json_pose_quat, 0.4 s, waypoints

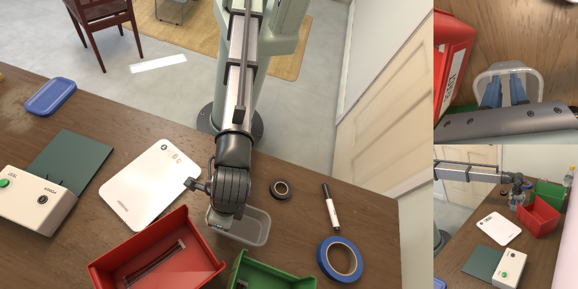R 335 822 24, -1 0 -100, -49 -87 0, 19. Camera 435 987 675, -18 -51 -84, -97 22 8
{"arm": {"position": [0.335, 0.822, 0.024], "rotation": [0.001, -0.968, 0.252, 0.005], "gripper": 0.019}}

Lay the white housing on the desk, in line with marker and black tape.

{"arm": {"position": [0.335, 0.822, 0.017]}}
